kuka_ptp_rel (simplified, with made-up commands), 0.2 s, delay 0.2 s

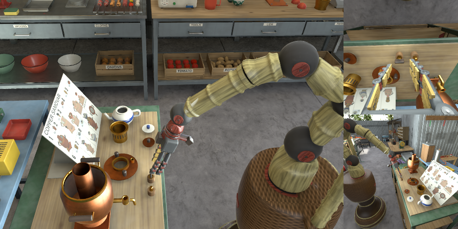R joints 5 -22 71 85 12 27 -24, 561 -17 124, 33 7 -94, -17 98 1, 54. Torso joints 150. Camera 458 771 1072, 4 -76 -65, -100 -8 3

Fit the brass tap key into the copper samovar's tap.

PTP_REL {A1 -0.19, A2 2.25, A3 0.95, A4 -1.54, A5 0.78, A6 -1.68, A7 -0.69}
